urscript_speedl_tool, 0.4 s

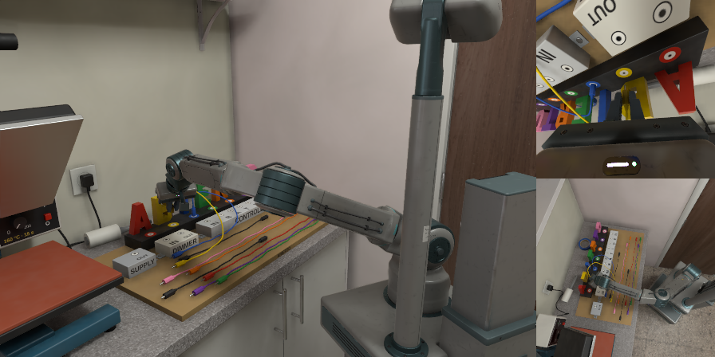R -310 452 1223, -31 76 57, -88 0 -47, 12. Base. Camera 568, -1 29 96, 100 2 0

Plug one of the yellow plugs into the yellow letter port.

speedl(in_tool([0.027, -0.001, 0.033, 0.00, 0.00, 0.00]), a=5)
rq_move(255)
set_base([0.000, 0.000, 0.000])
